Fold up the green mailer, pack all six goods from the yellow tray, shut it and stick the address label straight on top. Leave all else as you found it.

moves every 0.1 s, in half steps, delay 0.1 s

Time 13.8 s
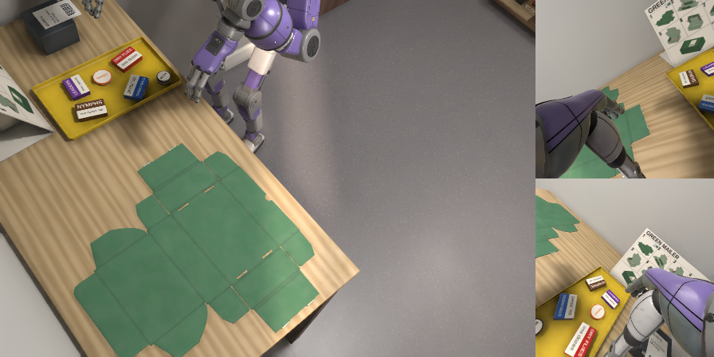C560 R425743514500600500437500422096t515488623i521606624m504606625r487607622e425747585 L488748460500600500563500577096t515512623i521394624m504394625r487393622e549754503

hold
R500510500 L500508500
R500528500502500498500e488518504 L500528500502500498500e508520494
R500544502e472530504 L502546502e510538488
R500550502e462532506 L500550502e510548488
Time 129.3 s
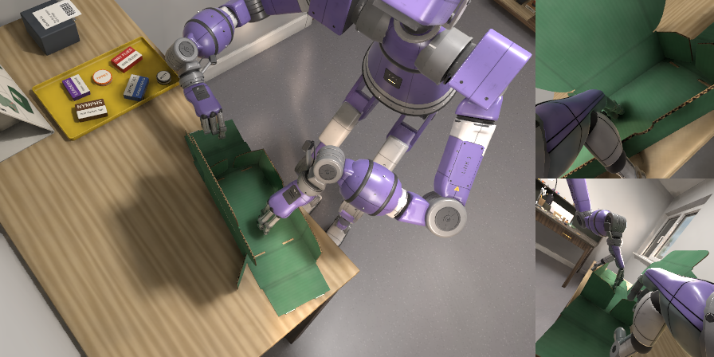C560 R497782442522588458542453423035t517513611i516583614m506543580r490540569e518751536 L541794394507600504586492550096t516508622i521394624m504394625r487393622e630755380

Rt496478509i505519507m498554539r497558550
Rt498484502m500548519r498560532
Rt499493499m500528503r500543508
Rt500497500i501501500m500513500r500519499 Lm502490499
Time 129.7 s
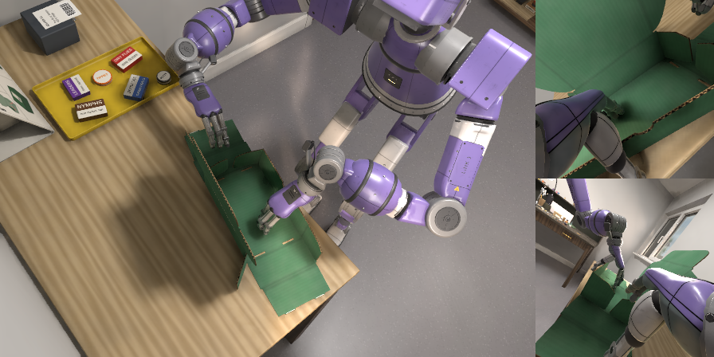C560 R497782442522588459542453423096t515490623i520605624m504598626r487594623e518751536 L541794394507600504586492550096t516508622i521394624m504394625r487393622e630755380

Rr500509499
Rm500502500 Lm502489499
Rt500503501i500499501m500499500r500500499
R492500510498500498500t500508502i500495501m500493500r500494500
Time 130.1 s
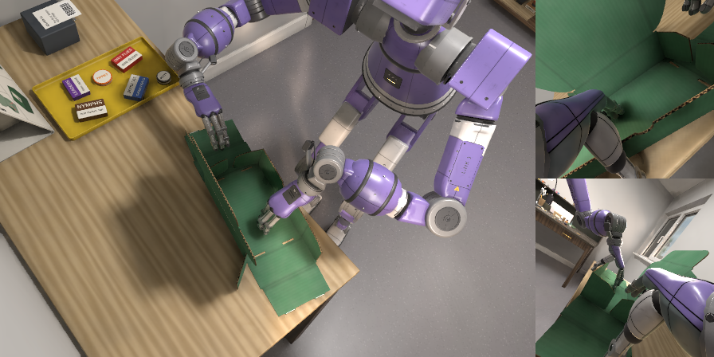C560 R497782442522588458542453423096t515488623i521605624m504606626r487607622e518751536 L541794394507600504586492550096t516508622i521394624m504394625r487393622e630755380

R484500524494500496500t500508501i500496501m500490500r500490500
R482500530490500496500i500493501m500496500r500495500 Lt499500500
R482500532490500494500t500503500i500495500m500496500r500496500
R482506530490500494500t500505501i500496501m500499500
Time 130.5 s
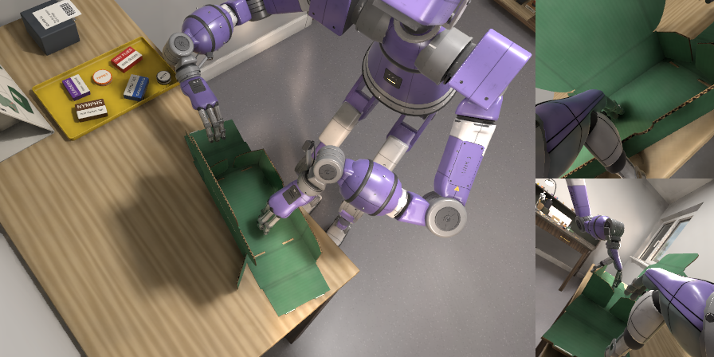C560 R494781448524585454541448425087t515496624i521598626m504599626r487598622e520751538 L541794394507600504586492550096t516508622i521394624m504394625r487393622e630755380

R484514522492500494500t500501500i500501500m500500499r500499500
R488524514492500494500t500502500i500499500m500500499r500499500
R492530510490500494500t500508501i500495500m500498500
R496532504t500499500i500502500m500499501 Lt501500500
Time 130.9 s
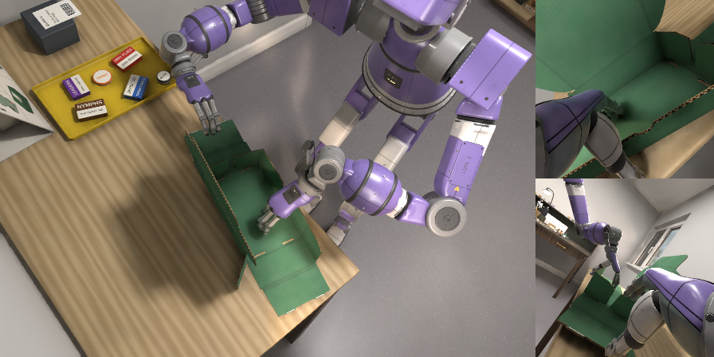C560 R492784452528580447538440429083t515499625i521596626m504598625r487597622e522753537 L541794394507600504586492550096t515508622i521394624m504394625r487393622e630755380

R498532496498500498500i500501499m500499500
R502522490
R506510484
R508504480 Lm501489499
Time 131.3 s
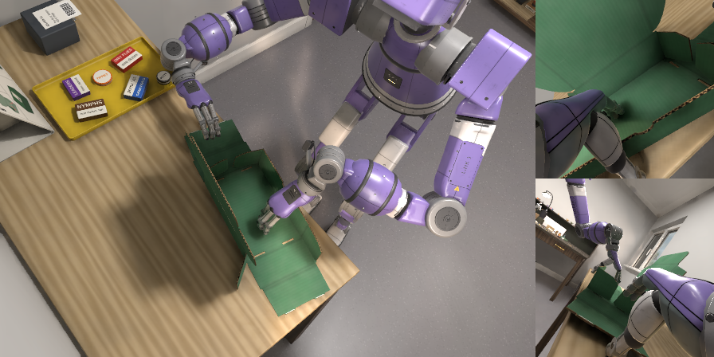C560 R492789451529579446537438431082t515499625i521595625m504596625r488596622e523757535 L541794394507600504586492550096t516508622i521394624m504391625r487393622e630755380

R508504478
R508496480496500498500t500498499 Lm501492499
R508486482492500496500 Lm501493499
R508486478488500494500
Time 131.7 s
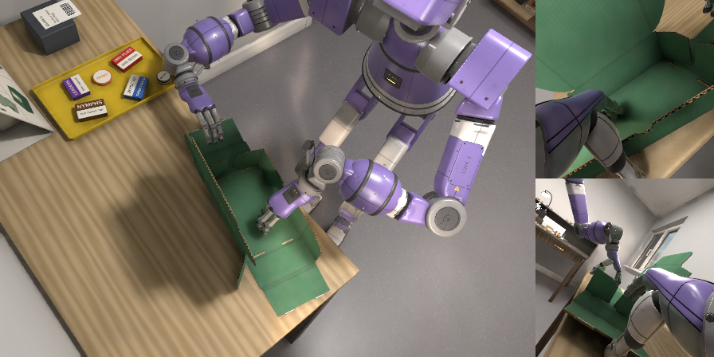C560 R494788448530578444537437432084t515497624i521596625m504596625r488596622e524758534 L541794394507600504586492550096t516508622i521394624m504391625r487393622e630755380

R512494472488500492500e504512486 Lm501494500
R514494468490500492500
R514488466490500494500t500502500 Lm501495500
R512490474t500502501 Lm501495500
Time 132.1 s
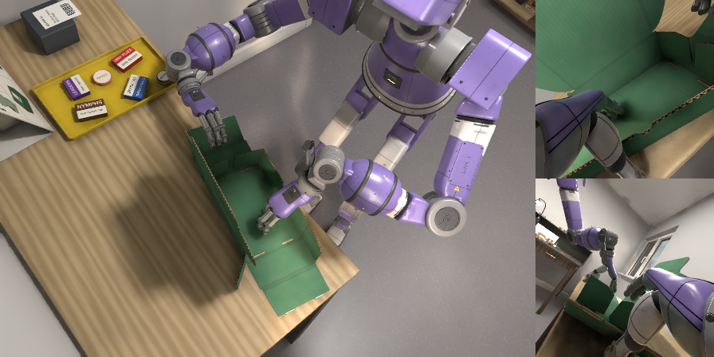C560 R498785442534571438534430438085t515496624i521596625m504596625r488596622e525760531 L541794394507600504586492550096t516508622i521394624m504391625r487393622e630755380

R504498488t500502501 Lm501496500
hold
hold
Lm501497501
Rt500502500
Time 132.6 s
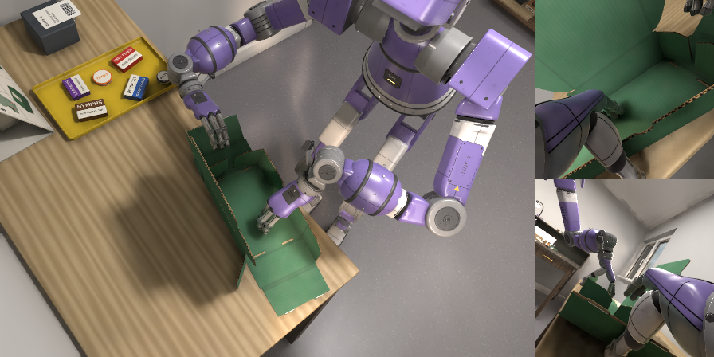C560 R499784439534570437533428439083t515498624i521596625m504596625r488596622e526761529 L541794394507600504586492550096t516508622i521394624m504392625r487393622e630755380

Lm501498501
hold
Lm501498501
hold
Rt500500501 Lm501499501
hold
R500494492 Lm501499502
R504482486 Lm501500502
R506470482
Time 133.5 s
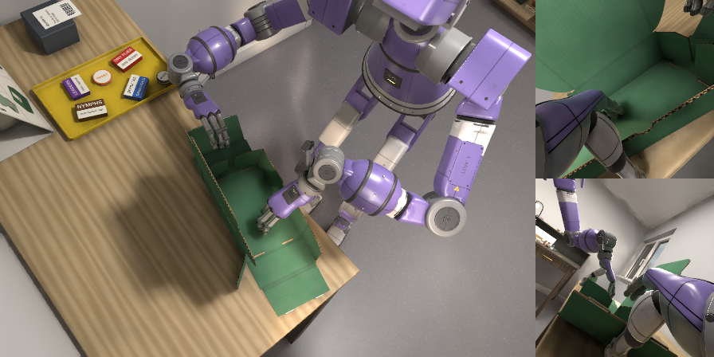C560 R499784439534570437533428439083t515498625i521596625m504596625r488596622e525761529 L541794394507600504586492550096t516508622i521394624m504392625r487393622e630755380

R506458482t500500499
R510452476 Lm501500501
R514452468504500502500t500503499
R520454456508500504500t500503500
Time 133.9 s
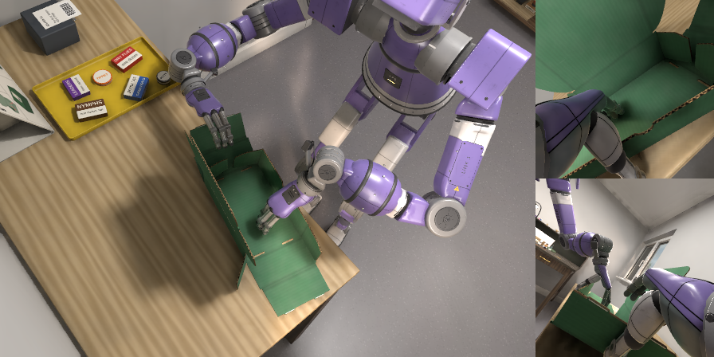C560 R501775435534570437533428439086t515495624i521596625m504596625r488596622e524760530 L541794394507600504586492550096t516508622i521394624m504392625r487393622e630755380

R526456446508500504500t500504500 Lm501501501
R530464440508500504500t500504501e474486480
R530472440508500504500e474488476
R528480442e480496470
